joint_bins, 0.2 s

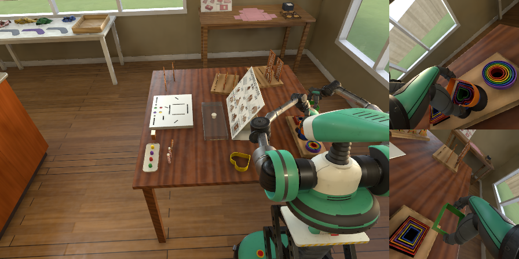R joints 105 40 -90 70 70 -61 37, 722 -241 106, 0 1 -100, 100 -5 0, 70, tips 15 4 124, 24 89 125, 7 89 126, -10 42 56, -22 42 51. L joints 97 1 -80 58 103 -65 -41, 552 -165 77, -1 -1 -100, 5 100 -1, 75, tips 15 -2 124, 24 -93 126, 6 -92 125, -10 -43 56, -22 -41 51. Torso joints 167. Base. Camera -463 523 1033, 73 -1 -68, -4 -100 -3

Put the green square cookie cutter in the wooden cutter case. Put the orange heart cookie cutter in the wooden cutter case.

128 128 128 128 128 128 128 145 128 128 128 128 128 128 128 128 128 128 128 128 128 128 128 128 129 127 131 126 130 129 161 128 128 128 128 128 128 128 128 128 128 128 128 128 128 128 128 128 128 128
